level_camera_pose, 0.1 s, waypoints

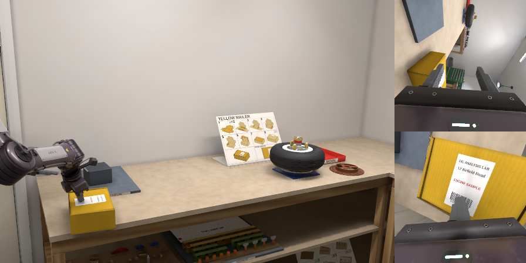R -440 574 1379, 4 89 46, 68 31 -66, 0. L -585 487 1537, 97 16 16, 15 -99 7, 69. Base. Camera 664, 0 22 98, 100 -1 0
R390643595504589546568531434000 L354622634597516516515401507069 B500500500

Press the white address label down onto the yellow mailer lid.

R390644595504588547568532434000
